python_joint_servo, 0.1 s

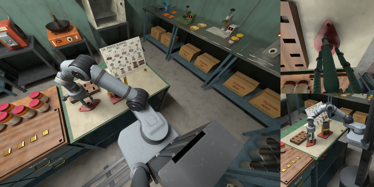R joints 0 -42 48 83 -15 57 71, 548 287 49, 1 0 -100, -71 -70 -1, 61. Torso joints 725. Base. Camera -1 130 747, 46 -31 -83, -56 -83 0
arm.servo_j([0.007, -0.725, 0.836, 1.442, -0.269, 1.000, 1.247])
arm.gripper.move(0.061)
torso.move(0.725)
base.move(0.000, 0.000, 0.000)

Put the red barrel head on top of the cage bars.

arm.servo_j([0.011, -0.733, 0.850, 1.451, -0.260, 0.970, 1.256])
